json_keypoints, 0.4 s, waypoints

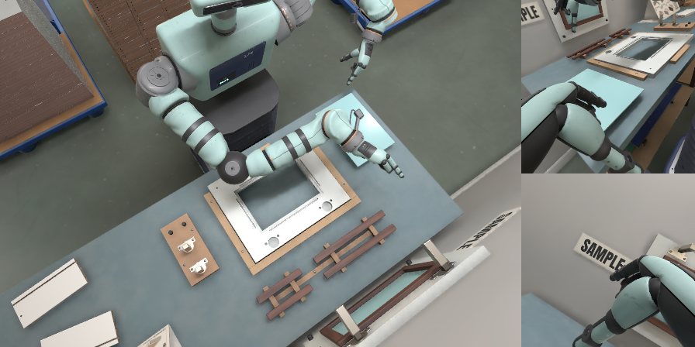R 607 185 192, 55 38 -74, 80 1 60, 60, tips 13 -10 103, 13 87 104, 5 37 63. L 248 354 101, -23 -49 -84, -91 42 0, 60, tips 13 10 103, 13 -87 104, 5 -37 63. Base. Camera 681 -288 1027, -29 19 -94, 55 83 0
{"right": {"points": [540.9, 139.2, 281.2, 574.6, 184.4, 168.0, 638.7, 185.5, 215.7], "thumb": [12.8, -10.5, 103.3], "index": [12.6, 87.3, 104.4], "middle": [5.0, 36.7, 62.6]}, "left": {"points": [275.1, 412.8, 202.3, 211.5, 371.1, 101.2, 283.8, 337.2, 101.2], "thumb": [12.7, 10.5, 103.3], "index": [12.6, -87.3, 104.4], "middle": [5.0, -36.6, 62.6]}, "base": [0.0, 0.0, 0.000]}

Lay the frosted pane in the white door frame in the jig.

{"right": {"points": [563.2, 156.5, 203.3, 547.7, 229.8, 101.4, 625.4, 229.7, 121.0], "thumb": [12.6, -10.3, 103.3], "index": [12.5, 89.0, 104.2], "middle": [4.9, 36.7, 62.6]}, "left": {"points": [274.8, 412.9, 202.2, 211.1, 371.2, 101.1, 283.6, 337.2, 101.2], "thumb": [12.7, 10.2, 103.3], "index": [12.5, -89.0, 104.3], "middle": [4.9, -36.5, 62.6]}, "base": [-0.1, -0.2, 0.000]}
